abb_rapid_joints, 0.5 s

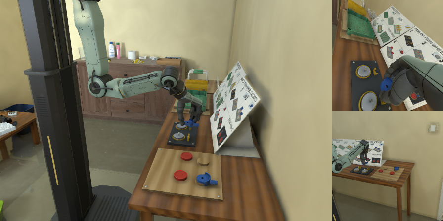R joints 14 -2 110 29 -85 -50, 513 7 893, 0 -1 -100, 77 64 -1, 40, tips 19 25 149, 31 83 150, 8 86 150, -14 51 68. Torso joints 745. Base. Camera 515 -1022 1363, -10 92 -38, 99 11 1
MoveAbsJ [13.6,-1.7,110.2,28.6,-85.1,-50.3], vmax, fine, tool0;
g_MoveTo 39.9;
Set_thumb [19.4,25.4,148.6];
Set_index [30.7,83.2,149.9];
Set_middle [7.5,85.6,150.0];
Set_ring [-13.8,50.5,67.6];
Set_torso [745.0];
Set_base [0.0,0.0,0.0];

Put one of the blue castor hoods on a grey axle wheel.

MoveAbsJ [-0.3,-7.7,113.4,23.3,-76.8,-39.4], vmax, fine, tool0;
g_MoveTo 25.0;
Set_thumb [20.8,39.7,145.9];
Set_index [29.9,75.8,147.8];
Set_middle [7.4,77.1,147.7];
Set_ring [-13.8,52.0,67.1];
